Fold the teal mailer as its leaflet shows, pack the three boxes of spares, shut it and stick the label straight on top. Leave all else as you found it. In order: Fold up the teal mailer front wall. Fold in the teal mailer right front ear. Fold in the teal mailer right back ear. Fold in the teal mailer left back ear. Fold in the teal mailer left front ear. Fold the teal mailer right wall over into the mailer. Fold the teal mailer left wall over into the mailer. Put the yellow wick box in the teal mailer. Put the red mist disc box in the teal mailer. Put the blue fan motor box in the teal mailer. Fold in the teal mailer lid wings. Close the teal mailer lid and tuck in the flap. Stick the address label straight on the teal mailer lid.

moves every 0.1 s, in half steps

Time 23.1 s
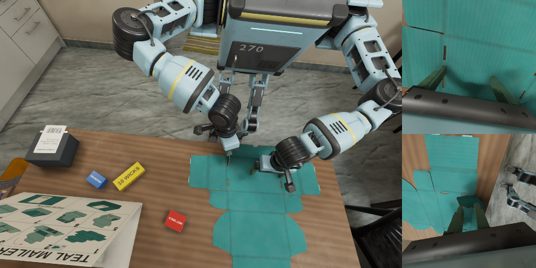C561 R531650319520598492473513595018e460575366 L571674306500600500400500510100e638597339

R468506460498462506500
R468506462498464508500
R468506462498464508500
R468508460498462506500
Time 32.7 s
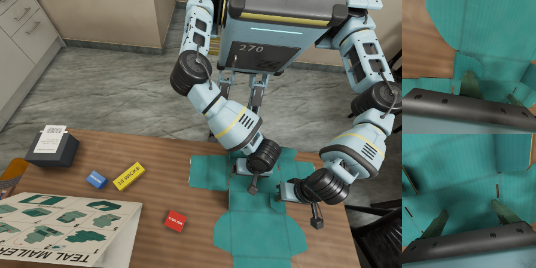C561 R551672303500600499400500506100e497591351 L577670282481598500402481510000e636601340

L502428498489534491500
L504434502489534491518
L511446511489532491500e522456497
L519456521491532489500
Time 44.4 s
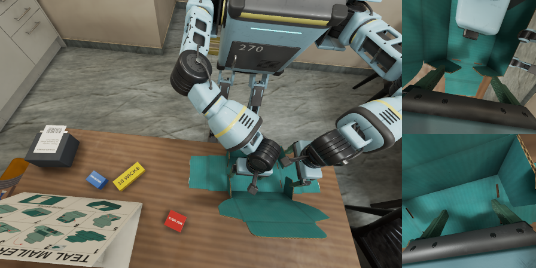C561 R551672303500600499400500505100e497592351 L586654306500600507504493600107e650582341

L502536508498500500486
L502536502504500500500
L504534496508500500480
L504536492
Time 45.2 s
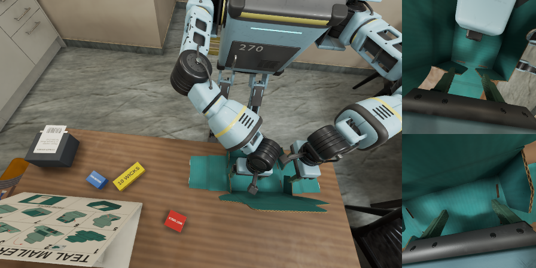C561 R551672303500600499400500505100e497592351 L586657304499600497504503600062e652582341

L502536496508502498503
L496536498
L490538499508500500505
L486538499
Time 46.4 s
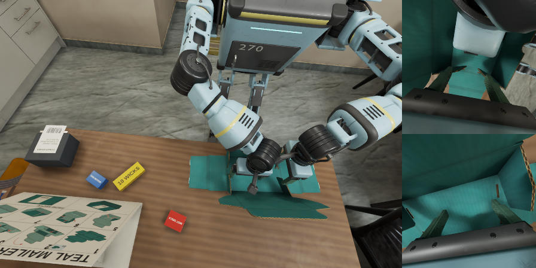C561 R551672303500600499400500505100e497592351 L580657304499600497505503600075e647582340

L521478489510500497533
L520460471
L515456455
L514476439
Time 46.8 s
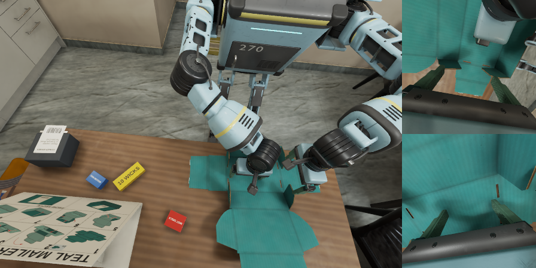C561 R551672303500600499400500505100e497591351 L584648297500600500505500600107e647580340

L512494435500500500500e470502494
L507504457
hold
L500504496
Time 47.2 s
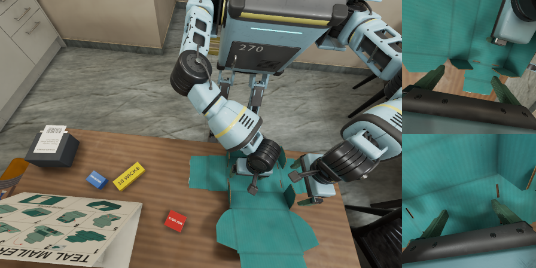C561 R551672303500600499400500505100e497591351 L586648290500600500505500600107e643580340

hold
L500508496
L500524494502498500500
L499544490504498500500
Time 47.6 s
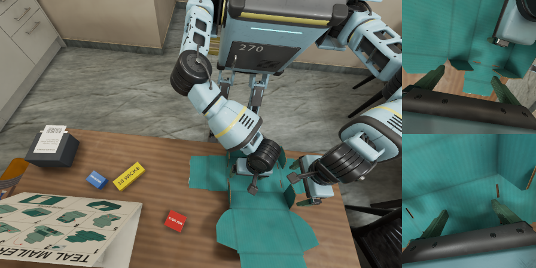C561 R551672303500600499400500505100e497591351 L586651290500600501504499600107e643581339

L499552488506498500500
L499552488506498500500
L499552488504498500500
L499550490504498500500
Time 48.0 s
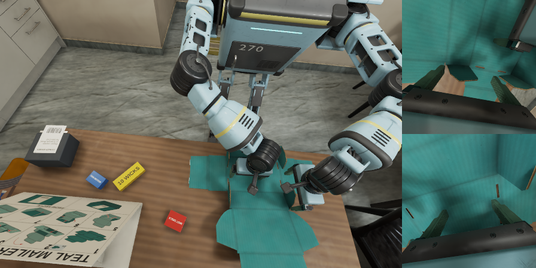C561 R551672303500600499400500505100e497591351 L585662288500600504502496600107e638589339

L500532494
L500510496500500500500
L502500498494500500500
L500498504492500500500
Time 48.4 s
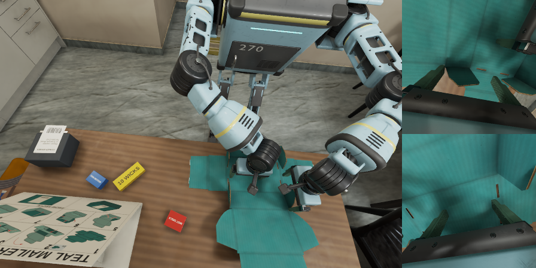C561 R551672303500600499400500505100e497591351 L585664288500600502502498600107e638591339

L501486516502500500500e516484501
L502476526514500499500e504480500
L502474526518500501500
L500482526518500501500
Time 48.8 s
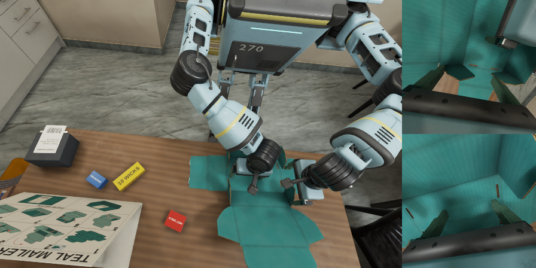C561 R551672303500600499400500505100e497591351 L586658293500599510502490599108e640587339

L502486528518500499500
L502490530516500499500
L500496530
L500504530506500500500
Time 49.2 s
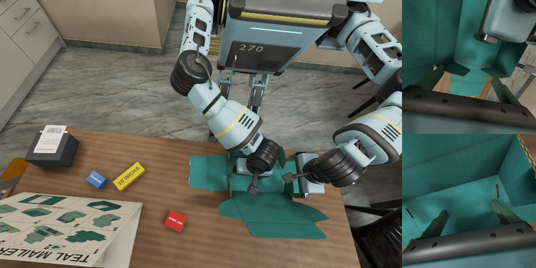C561 R551672303500600499400500505100e497591351 L586655299500599517502483599108e642586339

L500508532
L502512532
L502516532
L502520530504500500500e516500503
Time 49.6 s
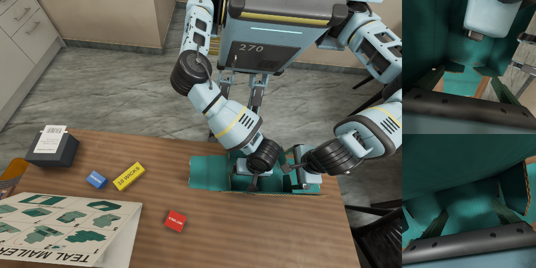C561 R551672303500600499400500505100e497591351 L586655306500599516502484599108e647585340

L501522522498500500500
L503522512494500498500
L502522504490500499500
L502522502490500501485
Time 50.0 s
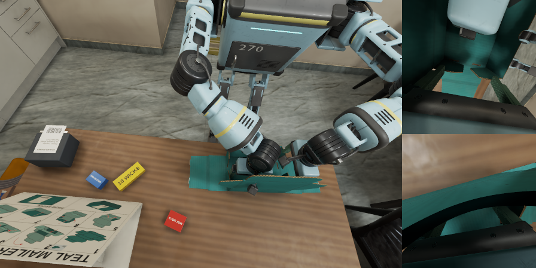C561 R551672303500600499400500505100e497591351 L586657308500600507502493600107e650583341

L502522498
L502524492502500500478
L501526490500500500500
L501524490498500500485
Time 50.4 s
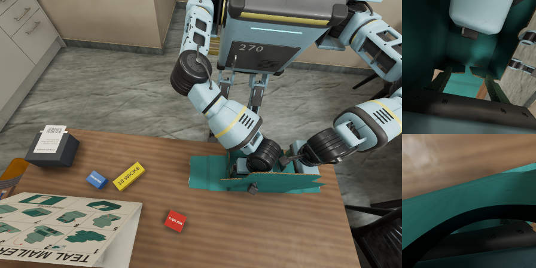C561 R551672303500600499400500505100e497591351 L586658307500600504502496600071e651583341

L501526488496500500500
L499524490494500500500
L500524492496500500500
hold
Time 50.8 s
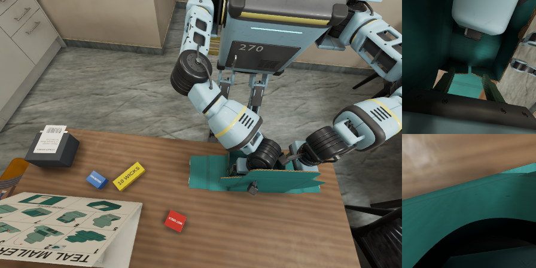C561 R551672303500600499400500505100e497592351 L586658305500600499502501600062e651583341

L494524496
L488524497504502500506
L482524497504502500500
L482526499504500500512
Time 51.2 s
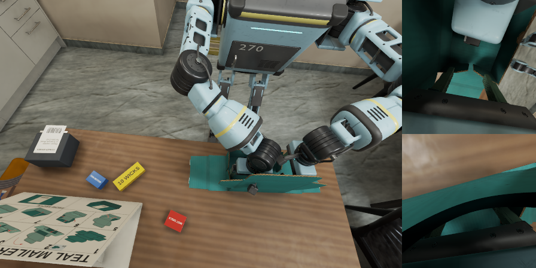C561 R551672303500600499400500505100e497592351 L583658305500600499502501600073e649583340

L484526499
L488528501
L492526500
Le492506498
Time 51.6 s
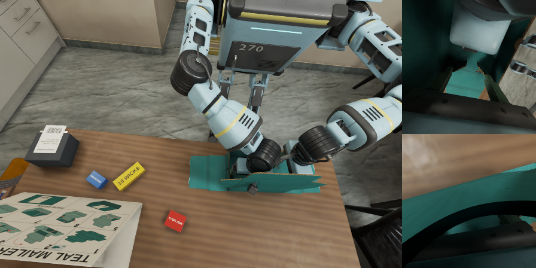C561 R551672303500600499400500505100e497592351 L581658305500600499502501600074e647584340

hold
hold
hold
R498484498502500500500
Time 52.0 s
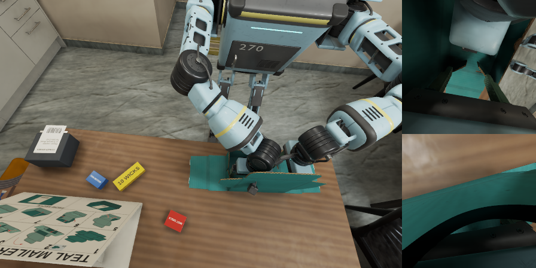C561 R551672303500600499400500505100e497591351 L581658305500600499502501600074e647583340

R498440498
R496404496500500500500
R486404501500498500460 L500524500
R454434507502498500460
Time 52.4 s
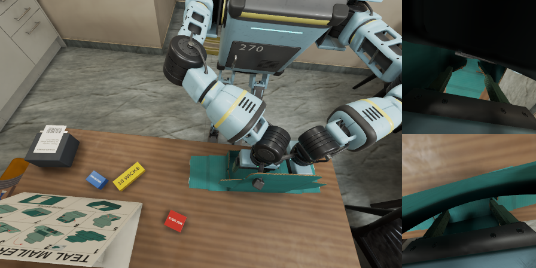C561 R549653303500600499400500504085e493582351 L581658305500600498502502600074e647583340

R421466511502500500460
R403488514502500500460e417478525
R401498514500498500460e416486531
R401510512500498500463e424496531
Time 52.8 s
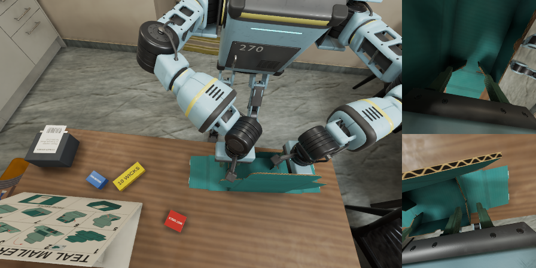C561 R528650307500600499400500504028e476577357 L581658305500600498502502600074e647583340

R400516508e430502532
R400528504e438508532
R402534498e446518529
R404536496502498500500e452520529
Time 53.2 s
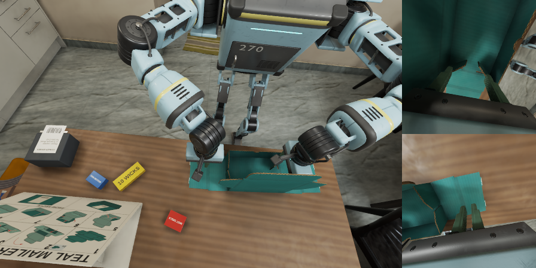C561 R507656308500600500400501503012e462579364 L581658305500600498502502600074e647583340

R408540496
R424558497
R448576497
R474570498
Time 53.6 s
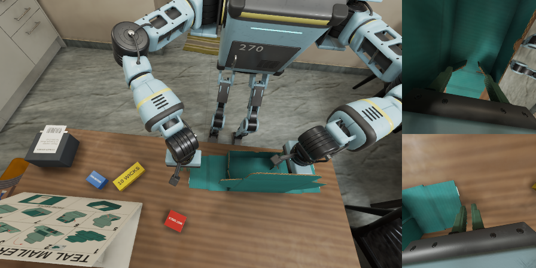C561 R492669308501600500400501503012e455585368 L581658305500600498502502600074e647583340

R492554498
R500530498
hold
hold
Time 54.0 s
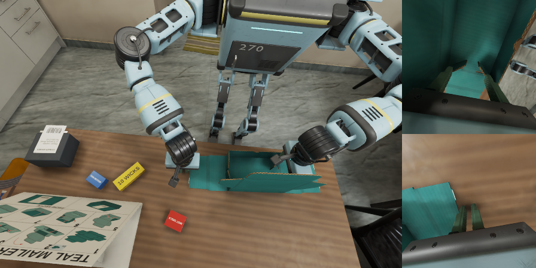C561 R492673308500600500400500503012e455588368 L581658305500600498502502600074e647583340

R512508493502498500500
R521506491502496500500
R521506491
R512504495500500498500
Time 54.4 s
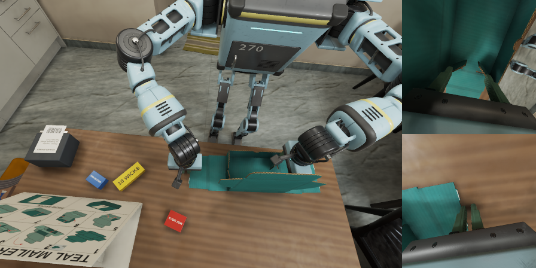C561 R494673307500600500400500501011e457589367 L581658305500600498502502600074e647583340

R508492496499500488500
R510480495499500476500
R514472495500500468500
R518472497500500466500
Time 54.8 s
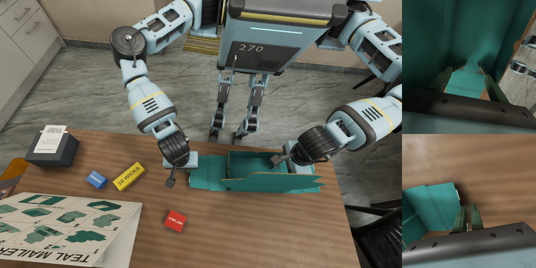C561 R495669307517599500401517501011e453589370 L581658305500600498502502600075e647583340

R522472497500500468500
R528472496498500470500
R538474496499500480500e496498502
R546480495501500488507e509490489
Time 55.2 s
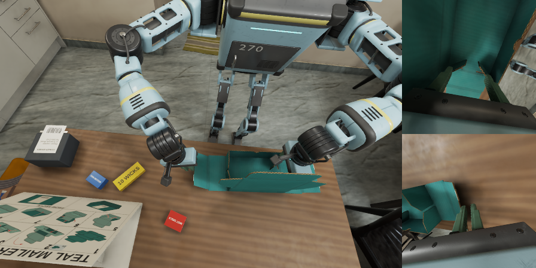C561 R499662307533595499405533501011e449590374 L581658305501600498502502600074e647583340

R556490497502498496500e517490485
R554496497500500500512e519496483
R540486498
R528472496500500498506
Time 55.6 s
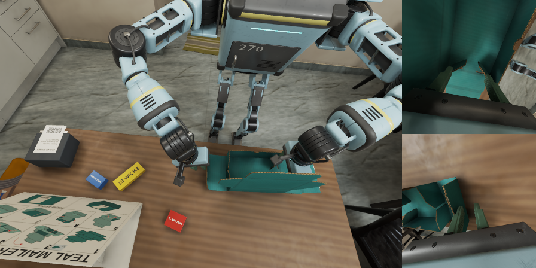C561 R508660307533594499406533501029e452589370 L581658305500600498502502600074e647583340

R524464497
R528466496500500502507
R534468496501500510500
R542472495501500516507
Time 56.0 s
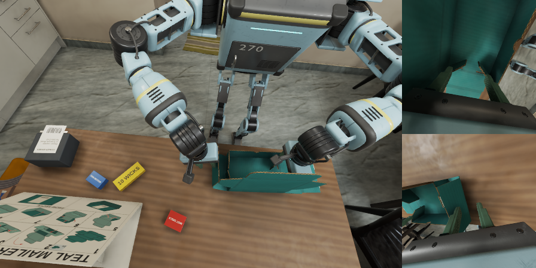C561 R515652307529596500404529501042e455584368 L581658305500600498502502600074e647583340

R550478497501500518500
R552488497499500518505
R550496497499500518500
R546504497501498520500e556478471
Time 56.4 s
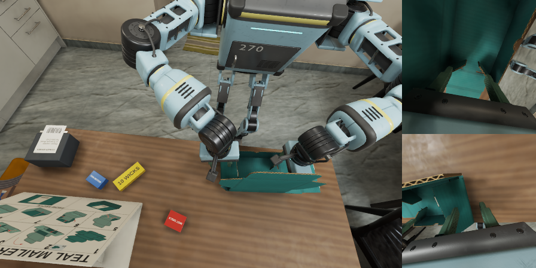C561 R526649306516599499401516501048e464579362 L581658305500600498502502600074e647583340

R544512497501498520500
R544516497501500518500
R536522498501500516500
R528526498501500514500
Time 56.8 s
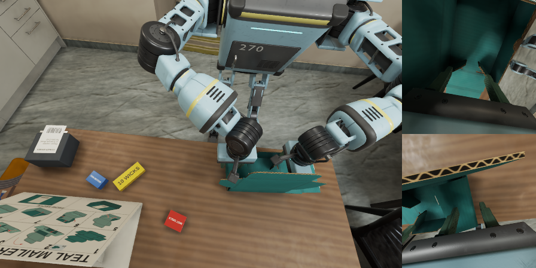C561 R534651306504600499400504501048e477577356 L581658305500600498502502600074e647583340

R518532497
R508538498502500504496
R502540498
R500540498500500500494
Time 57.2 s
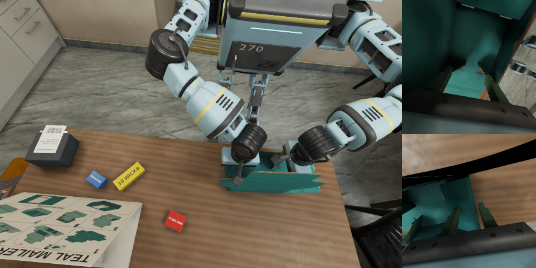C561 R537659306500600500400500501039e481580354 L581658305500600499502501600075e647583340

R500534498
R498528498
R496518496
R496510496
